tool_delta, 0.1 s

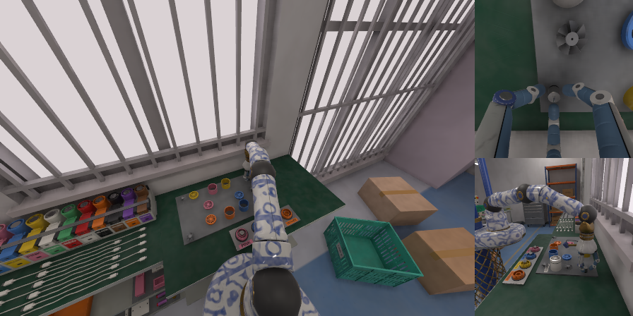R 78 763 732, 0 100 0, -99 0 10, 31, tips 0 -24 146, 20 12 146, -21 12 147. Base. Camera 1549, 0 63 77, 100 0 0

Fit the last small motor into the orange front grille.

R500500500500500500493t500505500i497498500m505497500 B500500500
